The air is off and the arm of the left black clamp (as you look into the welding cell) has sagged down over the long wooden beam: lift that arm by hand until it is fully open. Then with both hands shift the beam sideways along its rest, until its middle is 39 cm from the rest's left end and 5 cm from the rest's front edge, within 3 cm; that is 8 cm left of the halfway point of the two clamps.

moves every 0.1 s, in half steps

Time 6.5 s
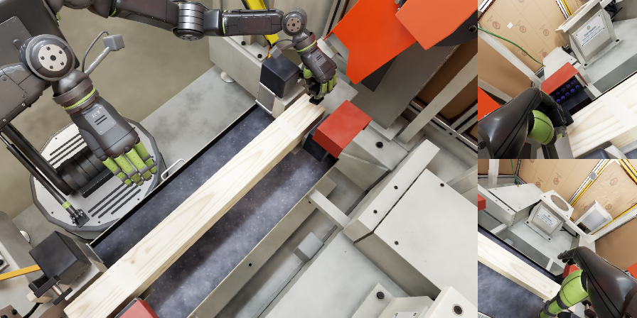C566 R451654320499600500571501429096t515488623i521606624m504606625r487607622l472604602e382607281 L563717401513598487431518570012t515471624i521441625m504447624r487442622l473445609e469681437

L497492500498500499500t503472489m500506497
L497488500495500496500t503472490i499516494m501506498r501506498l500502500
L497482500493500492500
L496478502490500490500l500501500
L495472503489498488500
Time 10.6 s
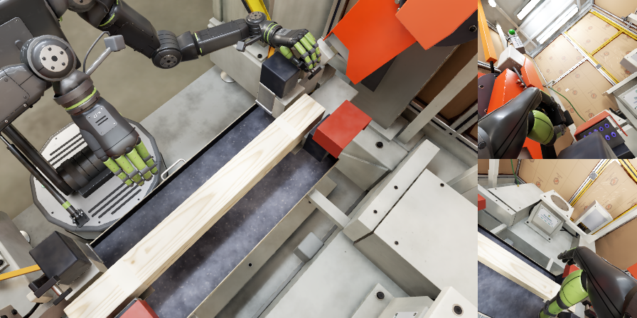C566 R451654320499600500571501429096t515488623i521606624m504606625r487607622l472604602e382607281 L554697410563542435470591529012t515470624i522440626m505446625r487441623l473447609e448701429

R496524489 L489486504t500501500i500499500m500499500r500499500l500499500
R498536483 L490482503t500503500i501497500m500497500r500497500l500496500
R501544480 L490480503t500503500i501495500m500495500r500496499l500494500
R505550478 L488480498t501510499i500484499m500481499r500484499l500479500
R504552475 L483476489t501521498i500478500m500465497r501473498l500474501
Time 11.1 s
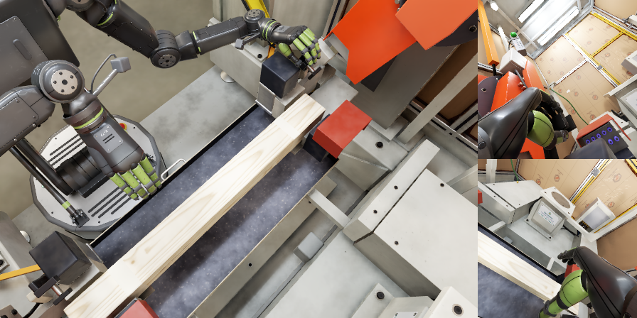C566 R452665316499600500571501429096t515488623i521606624m504606625r487607622l472604602e381613278 L553694411564541435471591529033t514483625i522433626m504438626r487434623l473439610e448702430

R504554473 L473472473506500505500t502531497i499468500m500462498r501465499l499465496
R503554474 L462470462513500513500t502533494i499470498m500473500r501469499l500472494
R504552475500500497500 L450470450519500518500t501517498m500483500r500481499l500481494
R505552478 L442472441521500522500t500502500i500491498l500489495
R503554480 L440482434524500524500t499495502
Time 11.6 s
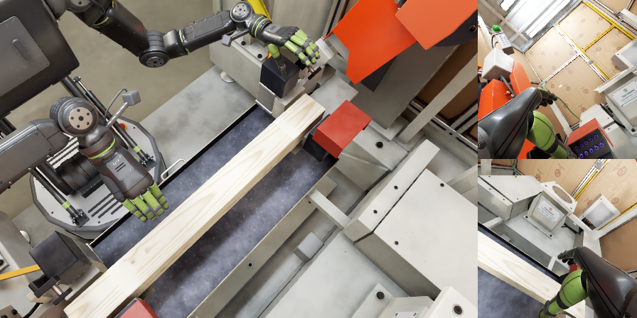C566 R453680309500600500571500429096t515488623i521606624m504606625r487607622l472604602e380621274 L542687400558556441460583540096t516517621i521395624m504395625r488394622l472398604e438705434

R505552478 L444496429524500524500t499495502
R505552478 L448506428524500524500
R503554477 L451512427524500524500e502502494
R504554475 L455520431526500526500e509502482
R504554475 L463530434526500526500
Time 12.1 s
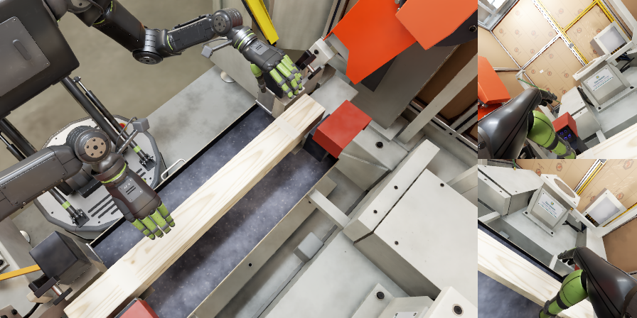C566 R455695303500600500571500429096t515488623i521606624m504606625r487607622l472604602e379630273 L528690382542580457444560557096t515512623i521394624m504394625r488393621l472396602e436706435

R503554480501500498500 L469540439524500524500
R504556483 L474548443524500524500
R501556486 L475552444524500524500
R502556488 L477554443526500526500
R500554490 L477554443526500526500
